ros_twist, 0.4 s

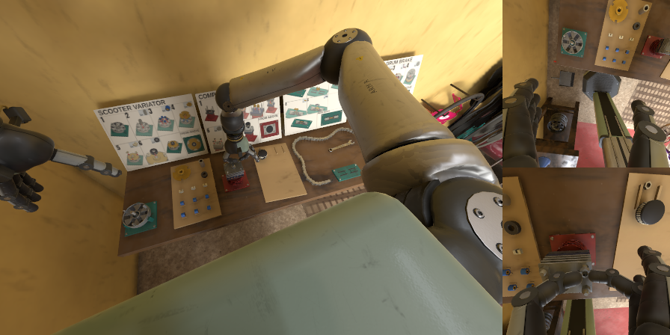R 531 -143 137, 0 -3 -100, -7 -100 3, 7, tips 0 -14 129, 23 78 145, 0 10 131, -23 78 145. L 415 250 421, 0 0 -100, 0 -100 0, 126, tips 0 76 145, 23 -74 147, 0 -74 147, -23 -74 147. Base. Head -23 57. Camera 120 -26 736, 50 -21 -84, -39 -92 0

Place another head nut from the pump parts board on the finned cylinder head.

right_twist: {linear: {x: -0.001, y: 0.001, z: -0.012}, angular: {x: 0.00, y: 0.00, z: 0.00}}
right_gripper: {position: 0.000}
right_thumb: {thumb_x: 0.000, thumb_y: 0.000, thumb_z: 0.000}
right_index: {index_x: 0.000, index_y: 0.000, index_z: 0.000}
right_middle: {middle_x: 0.000, middle_y: 0.000, middle_z: 0.000}
right_ring: {ring_x: 0.000, ring_y: 0.000, ring_z: 0.000}
left_twist: {linear: {x: 0.000, y: 0.000, z: 0.000}, angular: {x: 0.00, y: 0.00, z: 0.00}}
left_gripper: {position: 0.126}
left_thumb: {thumb_x: 0.000, thumb_y: 0.000, thumb_z: 0.000}
left_index: {index_x: 0.000, index_y: 0.000, index_z: 0.000}
left_middle: {middle_x: 0.000, middle_y: 0.000, middle_z: 0.000}
left_ring: {ring_x: 0.000, ring_y: 0.000, ring_z: 0.000}
cmd_vel: {linear: {x: 0.000, y: 0.000}, angular: {z: 0.000}}
head: {pan: 0.00, tilt: 0.00}
